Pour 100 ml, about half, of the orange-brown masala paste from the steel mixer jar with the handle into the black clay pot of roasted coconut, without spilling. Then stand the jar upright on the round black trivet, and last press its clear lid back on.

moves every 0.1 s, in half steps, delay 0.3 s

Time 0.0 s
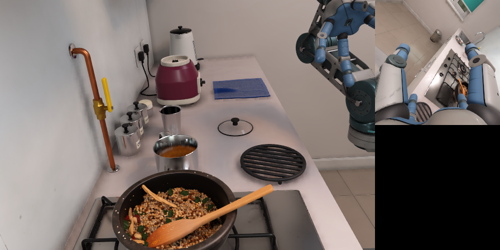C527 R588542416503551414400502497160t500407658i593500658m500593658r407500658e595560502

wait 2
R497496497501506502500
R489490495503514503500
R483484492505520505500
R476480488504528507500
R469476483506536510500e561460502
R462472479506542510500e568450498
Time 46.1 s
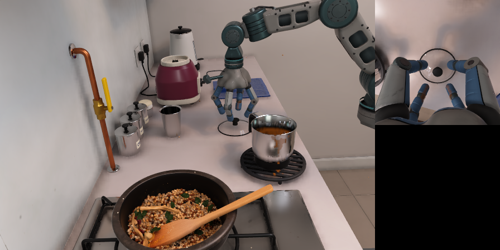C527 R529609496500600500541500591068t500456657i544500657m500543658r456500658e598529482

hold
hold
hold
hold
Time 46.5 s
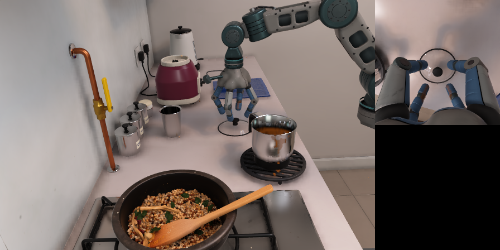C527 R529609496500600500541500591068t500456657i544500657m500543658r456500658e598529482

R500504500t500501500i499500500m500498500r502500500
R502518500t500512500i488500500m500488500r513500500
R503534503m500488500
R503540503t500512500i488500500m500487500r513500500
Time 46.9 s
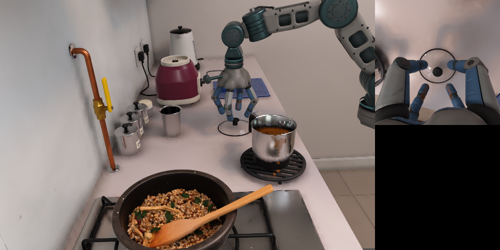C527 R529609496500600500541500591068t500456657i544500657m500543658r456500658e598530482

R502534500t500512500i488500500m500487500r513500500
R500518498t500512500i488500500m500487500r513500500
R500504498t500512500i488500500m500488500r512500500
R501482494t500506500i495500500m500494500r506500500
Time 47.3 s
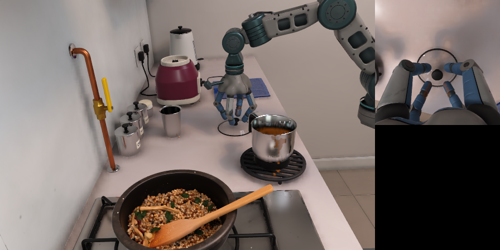C527 R529617497500600500541500591041t500470658i531500657m500530658r470500658e597531483

R503462486500498500500t500505497i492500496m500491496r508500496
R507438477t500516490i475500485m500474484r524500485
R509420471500496500500t500519489i471500483m500471482r527500483
R510408467t500521488i468500480m500468479r529500480
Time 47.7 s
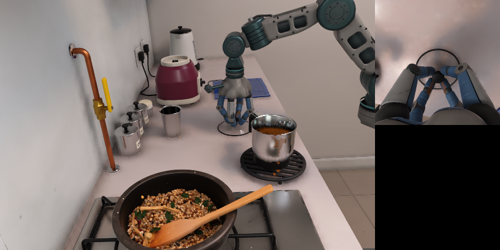C527 R530615496500600500541500591022t500480659i523500659m500521659r481500658e598530482

R511402463500496500500t500525484i462500473m500462472r536500473
R513404454500496498500t500528481i458500467m500458466r539500468
R518412442499494498500
R521430427499492498500r539500469e522488478
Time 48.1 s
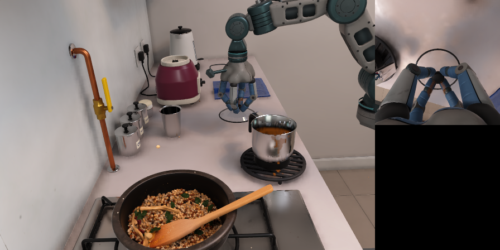C527 R532598489499600500539500592017t500482656i521500657m500518657r484500656e604524477

R526450414500490500500e524488475
R529472404500490500500e527488471
R530490398500490498500e523488472
R528498396500490498500e520490474
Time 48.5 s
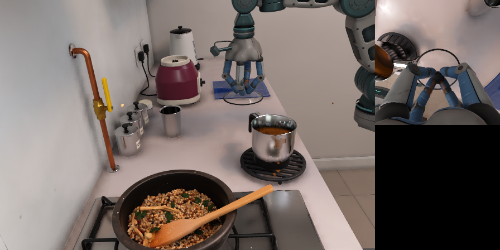C527 R536580475500600500534500594016t500482656i520500656m500518657r484500656e609521472

R530500398500490500500
R528500408500490500500
R522500423500490500500
R516500442t500525484i461500471m501461470r536500473
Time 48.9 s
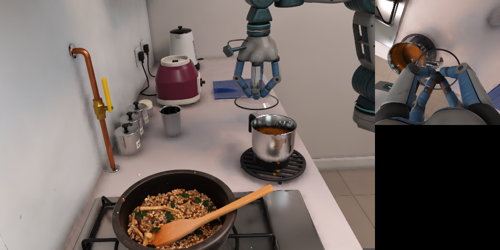C527 R543578453500600500526500596016t500482656i520500656m500518657r484500656e614519466

R512500458498496500500t500523487i464500475m501464474r532500477
R507498479t500519489i469500480m501469479r528500482
Rt500520488i467500478m501467477r530500480
Rt500520489i468500479m501468478r529500481
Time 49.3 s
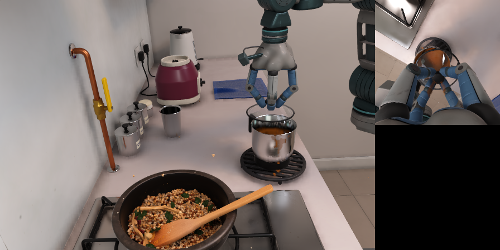C527 R547578438500600500521500598016t500482656i520500656m500518657r484500656e615518463

Rt500519489i469500480m501469479r528500482
Rm501469479
hold
hold
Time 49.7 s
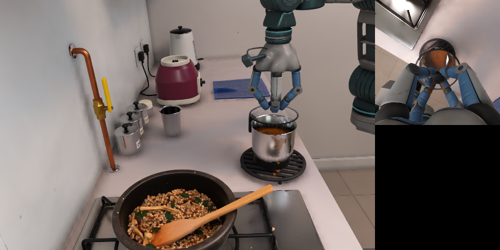C527 R548578436500600500520500598016t500482656i520500656m500518657r484500656e615518463

Rm501469479
Rm501469479r527500482
Rm501468479
Rm501468479
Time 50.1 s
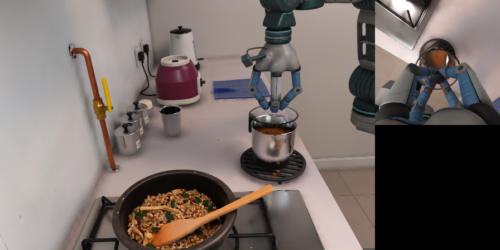C527 R548578437500600500520500598017t500482656i520500656m500518657r484500656e615518463

Rm501468479
Rm501468479
Rm501468479
Rt500519490m502468479
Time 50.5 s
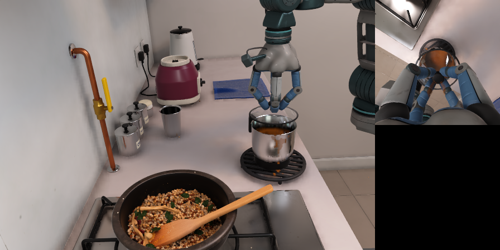C527 R548578437500600500520500598017t500482656i520500656m500518657r484500656e615518463

Rm502468479
Rm502468479
Rm502468478
Rm502468478
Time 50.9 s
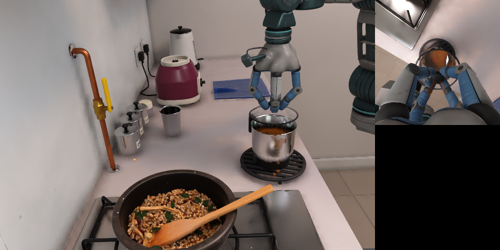C527 R548578437500600500520500598016t500482656i520500656m500518657r484500656e615518463

Rm502468478
R500510498m502468478
R500526498m502468478r527500483
R500532498m502468478
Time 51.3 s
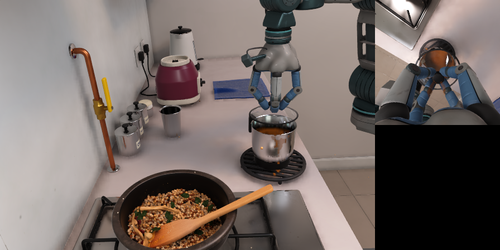C527 R548578437500600500520500598016t500482656i520500656m500518657r484500656e615518463

R500530500m502468478
R500526500m502468478
R500520500m502468478
R500524500t501520488i466500477m502466476r529500481
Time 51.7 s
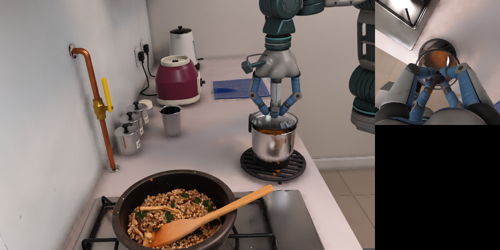C527 R548583436500600500520500598016t500482656i520500656m500518657r484500656e615518463

R500530500t500524485i463500474m500464474r535500474
R498532500t500527483i460500471m500460470r538500470
Rt500528482i458500468m500459468r539500468
R496524499
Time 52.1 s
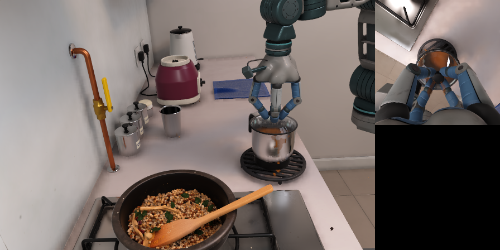C527 R548585436499600500520500598017t500482656i520500656m500518656r484500656e616518463

R496514499
R496504499
R496494499
R498490500
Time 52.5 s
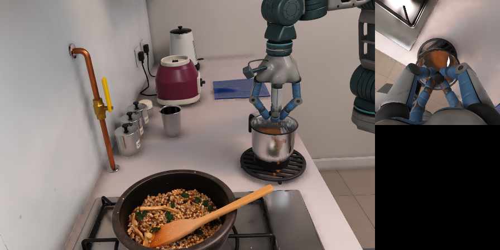C527 R548585436499600500520500598016t500482656i520500656m500518656r484500656e615518463

hold
hold
R500496500500500500500
hold
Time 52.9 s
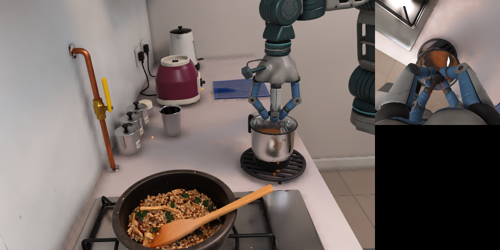C527 R548585436500600500520500598016t500482656i520500656m500518656r484500656e615518463

hold
hold
hold
R500496500
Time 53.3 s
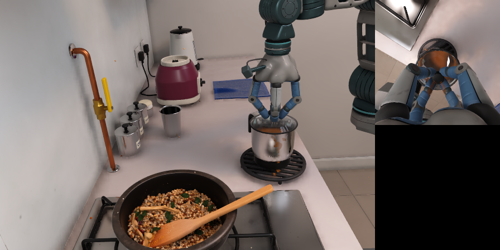C527 R548584436500600500520500598016t500482656i520500656m500518656r484500656e615518463

hold
hold
hold
hold
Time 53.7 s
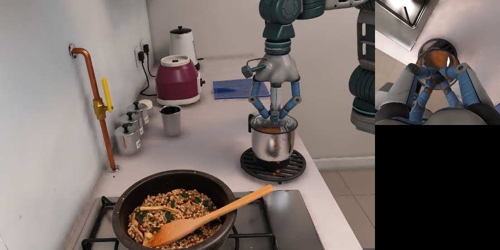C527 R548584436500600500520500598016t500482656i520500656m500518656r484500656e615518463

hold
hold
hold
hold
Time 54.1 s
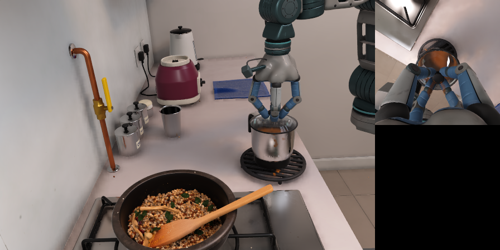C527 R548584436500600500520500598016t500482656i520500656m500518656r484500656e615518463

hold
hold
hold
R500502500
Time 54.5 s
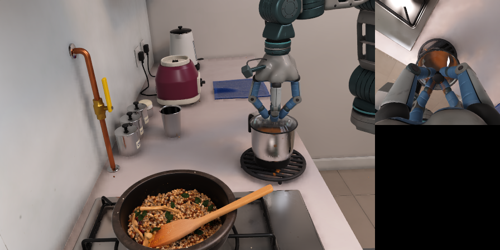C527 R548584436500600500520500598016t500482656i520500656m500518656r484500656e615518463

R500506500
hold
Rt500526483i461500471m500461470r537500471
Rt500521488i467500479m500468478r530500479
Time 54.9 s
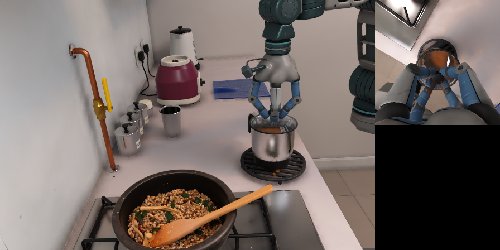C527 R548585436500600500520500598016t500482656i520500656m500518656r484500656e615518463

hold
Rt500520489i469500481m500469480r529500481
hold
Rt500521488i467500479m500467478r531500479
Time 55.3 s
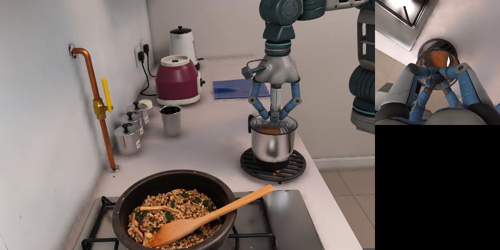C527 R548585436500600500520500598016t500482656i520500656m500518656r484500656e615518463

R500502502t500516491i474500485m500474485r524500485
Rt500505498i492500497m500492497r507500497
Rt500499500i501500500m500501500r499500500
Rt500497500i504500500m500504500r497500500
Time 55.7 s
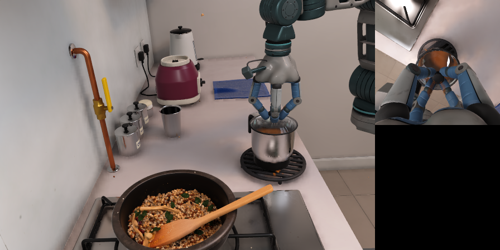C527 R548585436500600500520500598016t500482656i520500656m500518656r484500656e615518463

Rt500495500i505500500m500506500r494500500
Rt500482500i517500500m500519500r480500500
Rt500479501i520500501m500522501r476500501
Rt500481501i520500501m500521501r478500501
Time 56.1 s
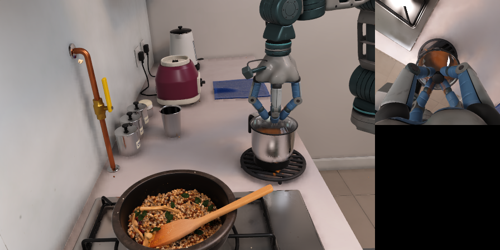C527 R548585436500600500520500598021t500480656i523500656m500520656r482500656e615518463

Rt500489500i514500500m500514500r484500500
Rt500496500i505500500m500506500r493500500
Rt500513497i480500495m500480495r519500495
Rt500526492i460500485m500460485r540500485
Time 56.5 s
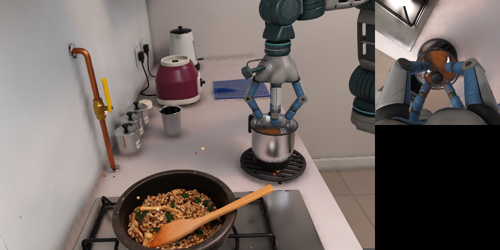C527 R548585436500600500520500598063t500458657i542500657m500540657r460500657e615518463

Rt500530488i454500478m500456478r546500478
Rt500521491i467500482m500469483r532500483
R500494498t500486507i518500508m500522509r480500508
R500476498t500482508i522500509m500527510r476500509
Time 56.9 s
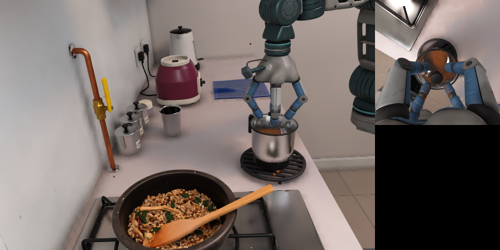C527 R548585436500600500520500598025t500475652i522500651m500519650r479500650e615518463

R500458500t500481507i524500508m500529509r474500508
R500440500t500495501i509500502m500510502r491500502
R500428500t500503499i499500499m500498500r502500500
R500426500i495500499m500494499r506500499e494496480
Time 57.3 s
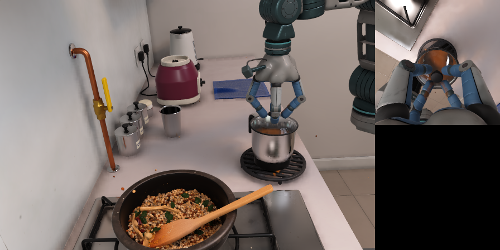C527 R548582436500600500520500598055t500462658i536500658m500536657r464500657e615518463

R500432500t500503499i496500499m500495499
R500446498
R501464502
R500482502
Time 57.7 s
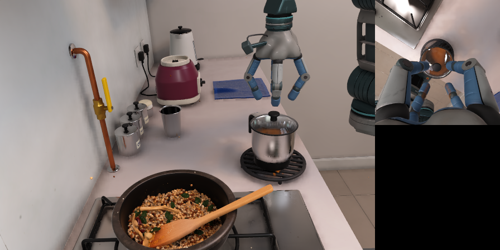C527 R548567436499600499520501598058t500462658i539500658m500539658r461500658e615517460

hold
hold
hold
hold
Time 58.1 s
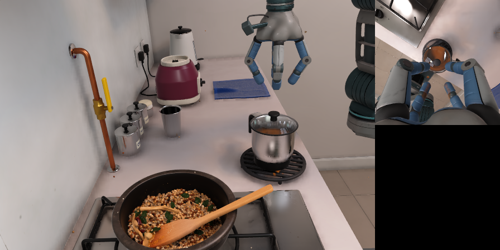C527 R548560436500600500520500598055t500463657i537500658m500537658r463500658e613517459

hold
hold
hold
hold
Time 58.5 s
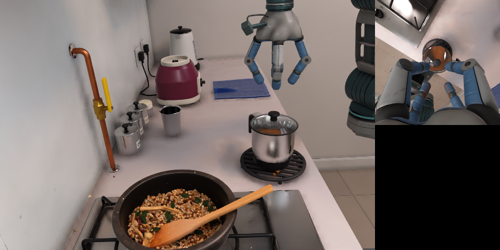C527 R548560436500600500520500598055t500463657i537500658m500537658r463500658e613517459

hold
hold
hold
hold
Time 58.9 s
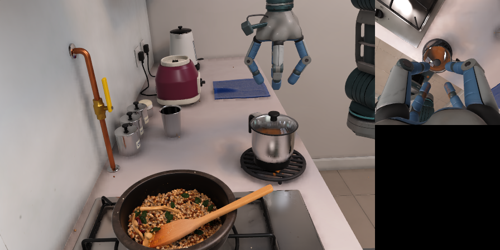C527 R548560436500600500520500598055t500463657i537500658m500537658r463500658e613517459

hold
hold
hold
hold
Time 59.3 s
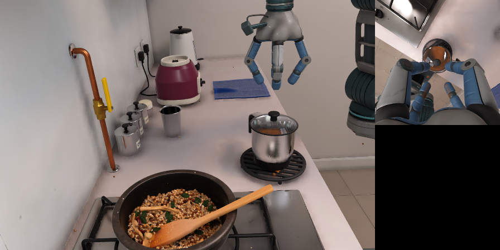C527 R548560436500600500520500598055t500463657i537500658m500537658r463500658e613517459

hold
hold
hold
hold
